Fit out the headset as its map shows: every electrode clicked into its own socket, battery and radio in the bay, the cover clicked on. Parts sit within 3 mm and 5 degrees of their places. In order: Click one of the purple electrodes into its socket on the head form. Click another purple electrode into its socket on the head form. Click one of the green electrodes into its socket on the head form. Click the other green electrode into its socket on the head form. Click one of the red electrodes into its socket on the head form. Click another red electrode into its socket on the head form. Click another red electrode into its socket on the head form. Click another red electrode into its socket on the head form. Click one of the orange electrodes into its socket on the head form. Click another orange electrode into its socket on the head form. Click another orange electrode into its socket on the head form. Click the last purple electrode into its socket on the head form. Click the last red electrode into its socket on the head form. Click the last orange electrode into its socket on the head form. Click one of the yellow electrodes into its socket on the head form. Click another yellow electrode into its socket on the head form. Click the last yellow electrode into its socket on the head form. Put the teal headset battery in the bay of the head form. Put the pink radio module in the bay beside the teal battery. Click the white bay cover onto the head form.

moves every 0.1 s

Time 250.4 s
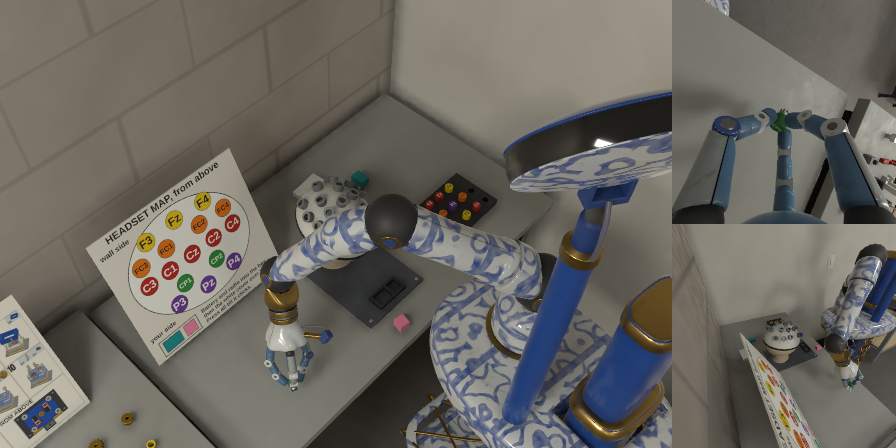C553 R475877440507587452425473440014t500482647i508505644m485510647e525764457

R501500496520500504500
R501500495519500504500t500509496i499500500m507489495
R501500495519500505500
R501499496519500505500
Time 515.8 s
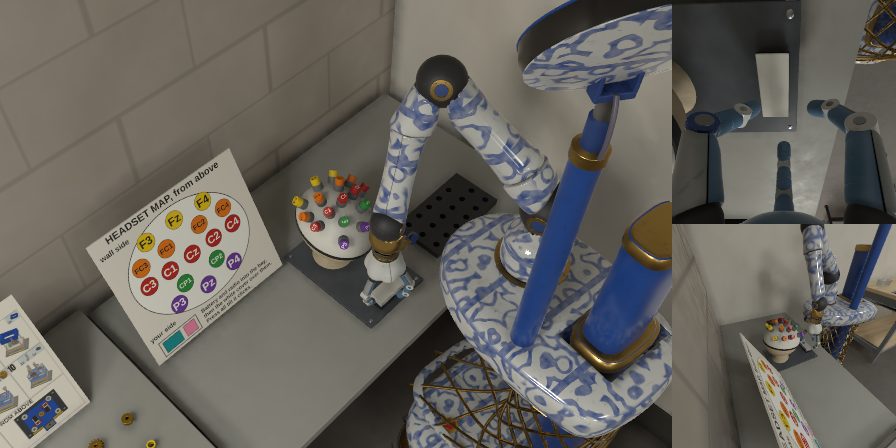C553 R526873495500600503524502403062t500461647i534519647m466520646e549739519

R501460470
R503462472498500500500
R505468477
R504478484
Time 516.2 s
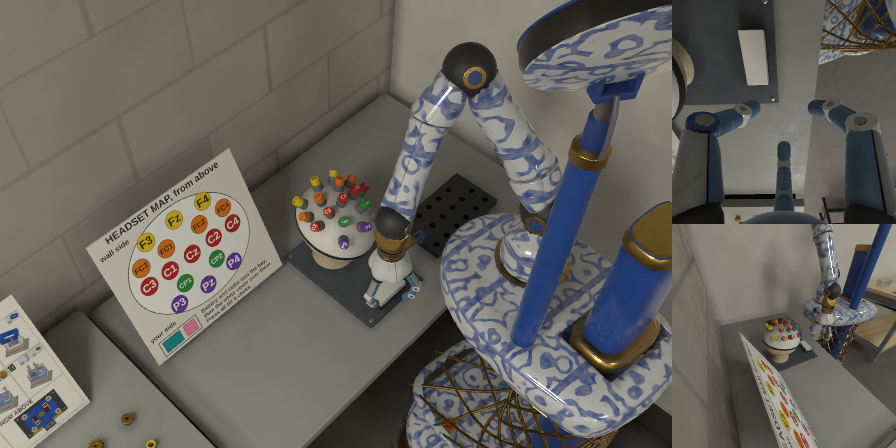C553 R528858484500600501524501403062t500461647i534520647m466520646e559728515

R502486490498500499500
R501494495
hold
R500500499500500500500
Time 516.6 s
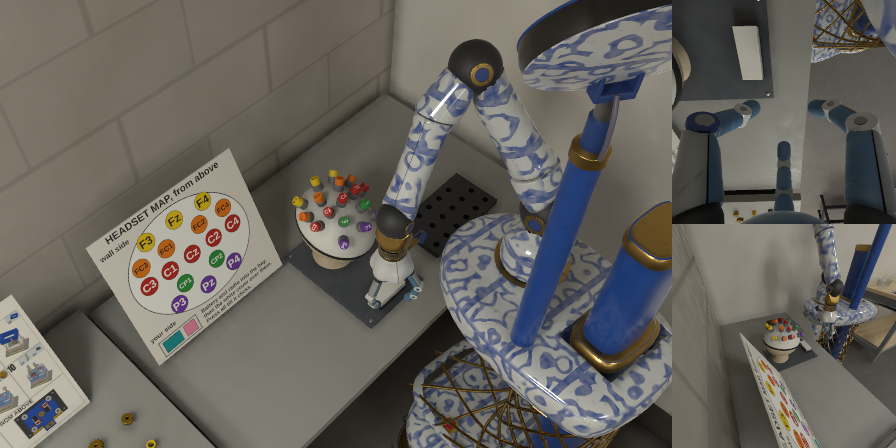C553 R528855482501600500524500403062t500461647i534520647m466520646e562727515

hold
hold
hold
hold
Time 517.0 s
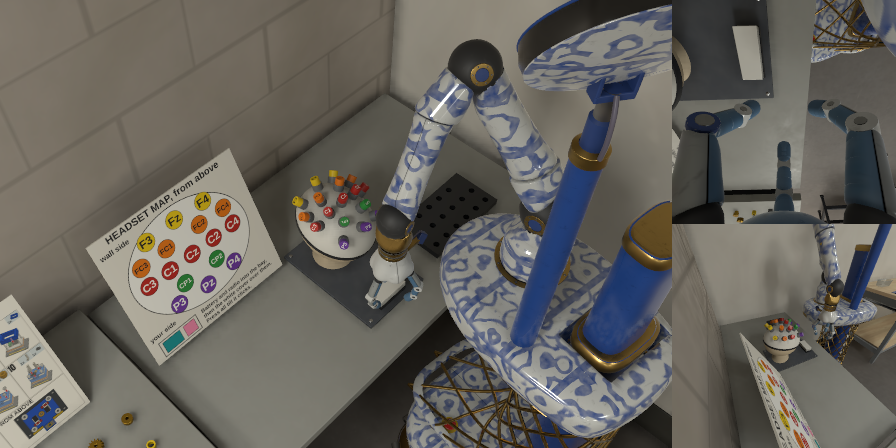C553 R528855482501600500524500403062t500461647i534520647m466520646e562727515

hold
hold
hold
hold
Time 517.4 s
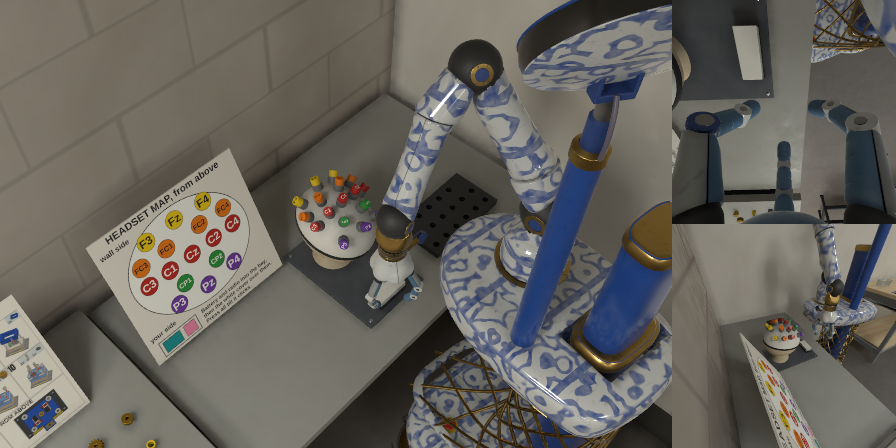C553 R528855482501600500524500403062t500461647i534520647m466520646e562727515

done
